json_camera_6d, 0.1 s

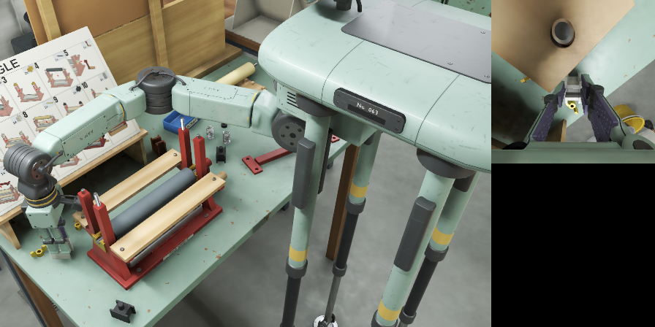R -432 182 1102, 0 74 67, 4 67 -74, 27. Base. Camera 928, 0 -74 -67
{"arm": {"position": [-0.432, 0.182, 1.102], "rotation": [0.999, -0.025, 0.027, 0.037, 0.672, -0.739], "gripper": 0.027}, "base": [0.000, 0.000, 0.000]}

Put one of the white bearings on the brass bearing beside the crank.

{"arm": {"position": [-0.432, 0.177, 1.101], "rotation": [0.999, -0.025, 0.027, 0.037, 0.673, -0.739], "gripper": 0.000}, "base": [0.000, 0.000, 0.000]}
